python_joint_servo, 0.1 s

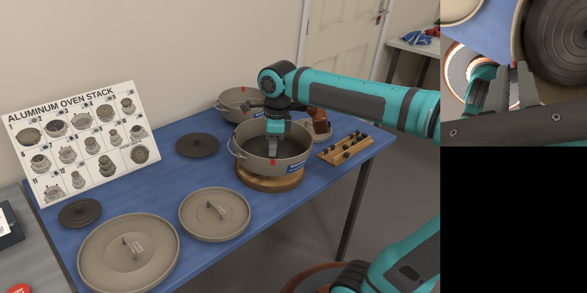R joints 17 -24 119 0 85 143, 392 -104 174, 0 0 -100, 34 -94 0, 12. Camera 154 708 762, 37 -74 -57, -90 -44 -1
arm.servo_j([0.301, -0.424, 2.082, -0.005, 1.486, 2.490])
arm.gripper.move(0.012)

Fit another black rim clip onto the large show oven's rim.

arm.servo_j([0.303, -0.427, 2.114, -0.003, 1.449, 2.489])
arm.gripper.move(0.000)
